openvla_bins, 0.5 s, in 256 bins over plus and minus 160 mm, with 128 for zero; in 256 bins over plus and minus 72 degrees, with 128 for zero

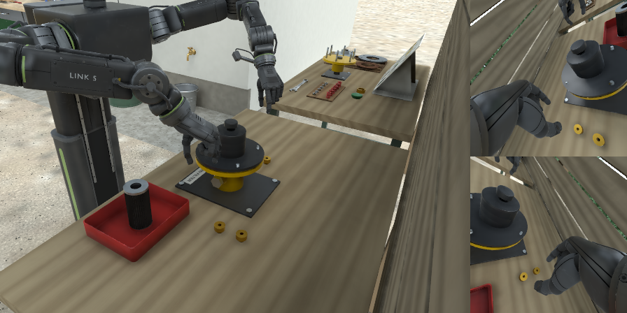R -69 5 715, -4 86 51, 99 -4 14, 26, tips 12 12 105, 13 65 105, 5 36 62, -9 34 55, -18 33 50. L 88 -149 986, -4 86 52, -32 -50 80, 23, tips 13 -16 104, 13 -67 105, 5 -37 62, -9 -34 55, -18 -32 50. Base. Camera 572, 4 -86 -51

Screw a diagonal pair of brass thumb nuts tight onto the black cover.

146 186 157 129 117 121 74 128 129 128 128 128 128 128 128 128 128 127 128 129 128 128 138 183 161 128 122 125 72 128 130 128 128 128 128 128 128 129 128 128 128 128 128 128 128 128 128
